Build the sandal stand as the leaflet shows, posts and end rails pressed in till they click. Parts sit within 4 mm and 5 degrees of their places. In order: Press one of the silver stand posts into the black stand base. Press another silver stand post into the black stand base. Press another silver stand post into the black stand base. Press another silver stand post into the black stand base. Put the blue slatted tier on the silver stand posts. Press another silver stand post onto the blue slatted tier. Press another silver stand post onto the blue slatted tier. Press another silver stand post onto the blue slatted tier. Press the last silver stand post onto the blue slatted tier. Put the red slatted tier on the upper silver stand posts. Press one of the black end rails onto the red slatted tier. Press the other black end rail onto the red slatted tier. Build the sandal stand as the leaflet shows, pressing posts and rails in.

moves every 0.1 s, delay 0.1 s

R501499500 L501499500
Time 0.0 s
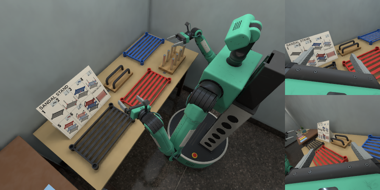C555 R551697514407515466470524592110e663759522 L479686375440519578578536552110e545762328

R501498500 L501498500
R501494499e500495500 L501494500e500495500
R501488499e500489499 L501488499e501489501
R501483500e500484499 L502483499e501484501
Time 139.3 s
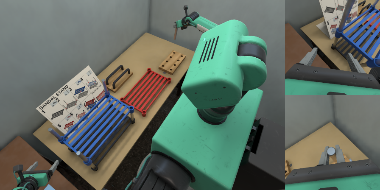C555 R562685548464565566588499548019e636646437 L382710297496565576600497508090e447664188

R467498452500481500500
R467499451500481500500
R466500451500480501500
R466500451500480501500
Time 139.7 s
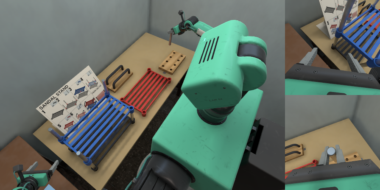C555 R548685528447565554571499571019e641654431 L381710297496565576600497508090e447664189

R467499452500481500500e503501497
R467499451500481500500e502498499
R467500451499481500500
R468500451499481500500
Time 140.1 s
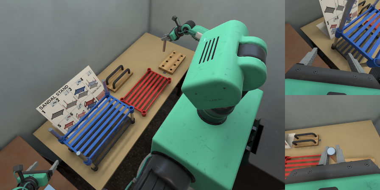C555 R534685507434565537548499588019e643655428 L381710297496565576600497508090e447664189

R468499451500480501500
R469499450500480501500
R469499450499481500500
R469499451499481500500e491486514
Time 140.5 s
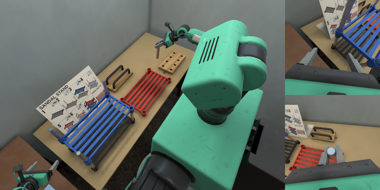C555 R520685486426565516520499598019e642655429 L381710297496565576600497508090e447664189

R470499451500481500500e489484516
R470499451500481500500e485482519
R470499451499481501500e483481520
R473499454499482501500e480492517
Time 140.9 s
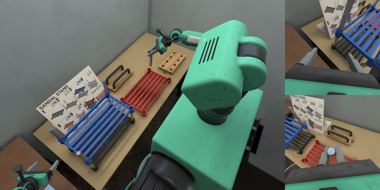C555 R506685464425565495492499600019e637649436 L381710297496565576600497508090e447664189

R475499457500483500500e477518510
R474499456500482500500e471535507
R472499453500481500500e465539506
R472499451500481500500e460537505
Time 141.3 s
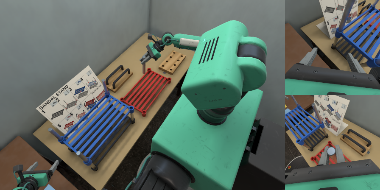C555 R494685445429565474466500594019e627653441 L382710297496565576600497508090e447664189

R472498451500482500500e457536503
R472499452500482500500
R473499452500481501500
R474499453500481501500
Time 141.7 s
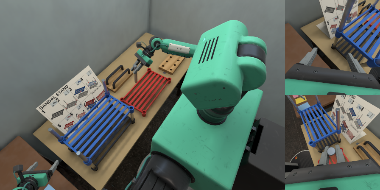C555 R482685423439565456441500581019e608669443 L381710297496565576600497508090e447664189

R475499455500482500500
R479498463500485500500
R485498473500490500500
R494499485500495500500
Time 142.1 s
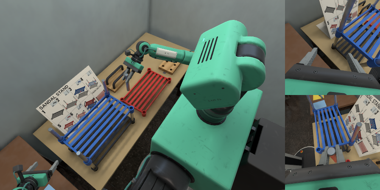C555 R471685406452565442423499564019e588677442 L381710297496565576600497508090e447664188

R500499495
hold
hold
hold
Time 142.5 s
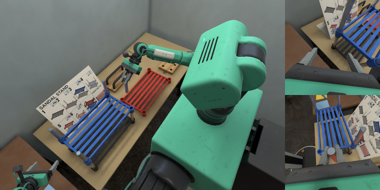C555 R470685403453565441421499562019e584678442 L381710297496565576600497508090e447664188

hold
hold
R502500501
hold
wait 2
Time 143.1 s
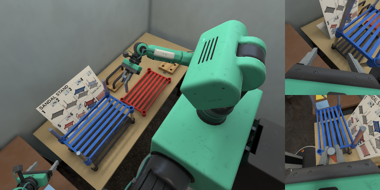C555 R470685404453565441421499562019e584678442 L381710297496565576600497508090e447664188

R505500488
R509501475
R512502461
R514502453
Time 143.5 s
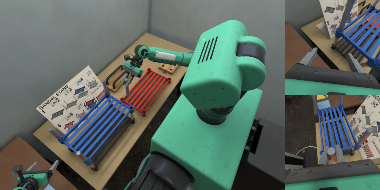C555 R472686396453566441421499562019e585679441 L381710297496565576600497508090e447664188

R515503453500499501500
R513506460
R508510476
R503514491
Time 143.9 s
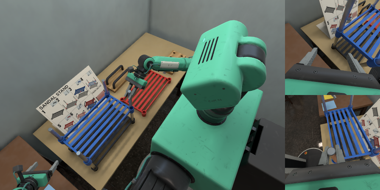C555 R478688378453565441421499561019e586683438 L381710297496565576600497508090e447664188

R502516499
R502516500
R501515500
R501514500
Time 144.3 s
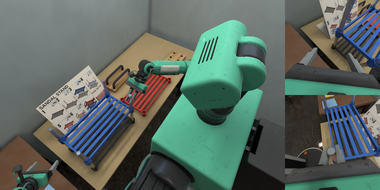C555 R478695377453565441421499561019e589686436 L381710297496565576600497508090e447664188

R501509501
R501508501
R501504501
R501499500
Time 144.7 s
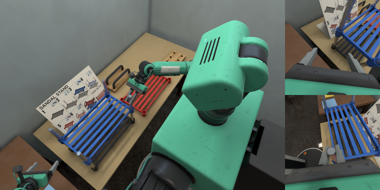C555 R478696377453565440421499561019e590686435 L381710297496565576600497508090e447664189

R501494499
R502491499
hold
R502495500
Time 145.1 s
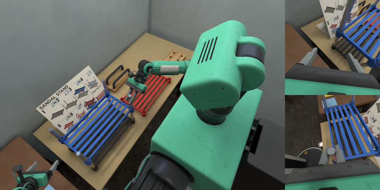C555 R478694377454566441421500561019e588686436 L381710297496565576600497508090e447664188

hold
hold
R502502501
R502505501499500501531
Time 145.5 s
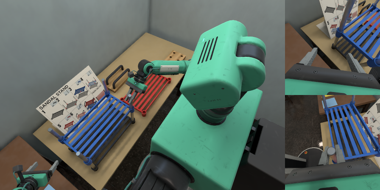C555 R478694377454566441421499561019e588686436 L381710297496565576600497508090e447664188

R502504501
hold
hold
R502498501
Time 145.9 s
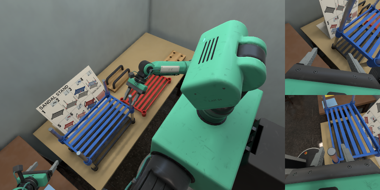C555 R478696377453565440421500561050e589686435 L381710297496565576600497508090e447664188

R506493506e504498501
R511487512
R515487518
R516491524
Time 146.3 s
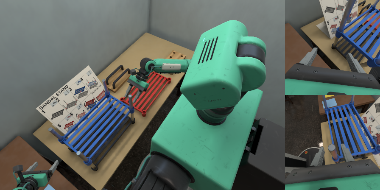C555 R481692380453565440421499561050e591684436 L381710297496565576600497508090e447664188

R516507530
R515524535501499500500
R515532537501498500500
R515533537
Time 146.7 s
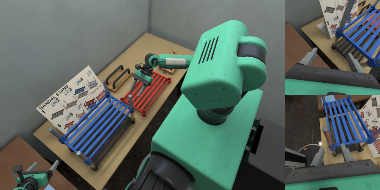C555 R487698394454566440420499560050e602678439 L381710297496565576600497508090e447664188

R515533536500499500500
R515532537501498499540
R515533537501498499500
R515533537
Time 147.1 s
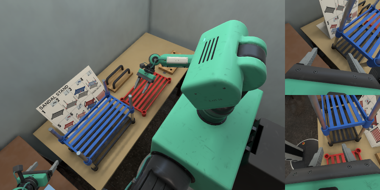C555 R493712410456566439419499558067e610675438 L381710297496565576600497508090e447664188

R515532537501499500500
R515532536501498500500
R514532536
R514532536501499499500
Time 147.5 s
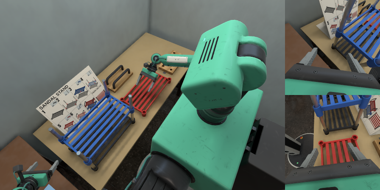C555 R499727427457566438417499556090e612676437 L381710297496565576600497508090e447664188

R514531536501499499500
R514530534501498499500
R511524526
R507515517
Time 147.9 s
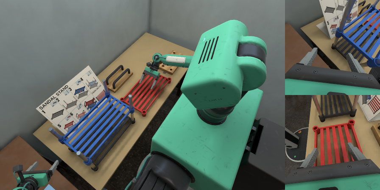C555 R505740442459567438416499554090e609679436 L381710297496565576600497508090e447664188

R504507508
hold
R501499500
hold
